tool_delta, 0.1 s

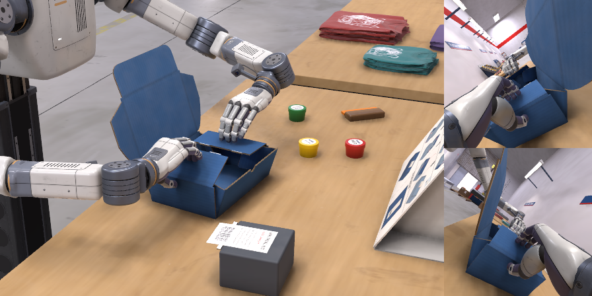R -95 677 1407, 37 71 61, 36 -71 61, 50, tips 15 15 124, 21 79 125, 4 80 125, -12 80 121, -28 82 109. L 20 685 1596, -31 87 -38, 44 49 76, 46, tips 15 -16 124, 21 -79 126, 4 -76 125, -13 -80 122, -27 -82 109. Base. Camera 1571, 0 41 91, 100 0 0

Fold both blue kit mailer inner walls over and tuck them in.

R496493498499500500498t500501500i500499500m500499500r500500500l500500500 L500515522495502498497t500498500i500500500m500503505r500500500l500500500 B500500500
